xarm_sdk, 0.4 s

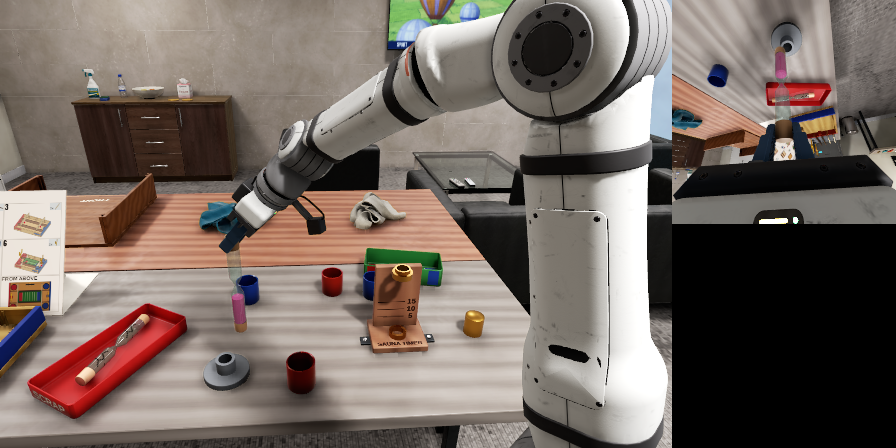R 566 235 292, 42 49 -76, -76 65 0, 23. Camera -94 324 620, 83 -36 -42, -39 -92 1
arm.set_servo_cartesian([566.3, 234.5, 292.2, -179.7, 40.3, -130.2])
arm.set_gripper_position(176)

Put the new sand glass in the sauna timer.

arm.set_servo_cartesian([554.3, 150.4, 353.6, -179.8, 40.3, -132.8])
arm.set_gripper_position(153)
